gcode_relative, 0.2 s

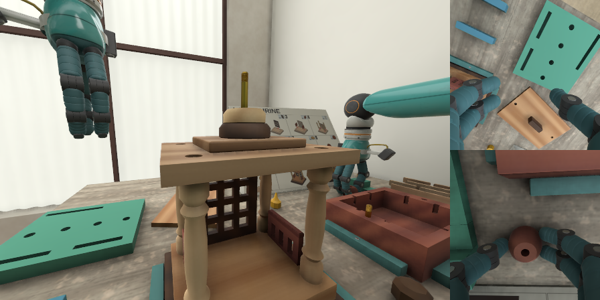R 586 -439 20, 0 0 -100, -22 98 0, 33, tips 0 -26 146, 12 23 147, -12 23 147. L 448 148 203, 0 0 -100, 82 58 0, 55, tips 0 36 145, 12 -35 147, -12 -35 147. Base. Camera 194 -13 199, 98 -14 -14, -14 -99 0

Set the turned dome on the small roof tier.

T1 G91 G1 X0.0 Y0.0 Z0.0 A0.0 B0.0 C0.0 S15.4
T1 M100 (thumb) 0.0 12.7 -5.0
T1 M100 (index) 0.0 -7.4 -2.8
T1 M100 (middle) 0.0 -8.3 -1.9
T2 G91 G1 X0.0 Y0.0 Z0.0 A0.0 B0.0 C0.0 S55.1
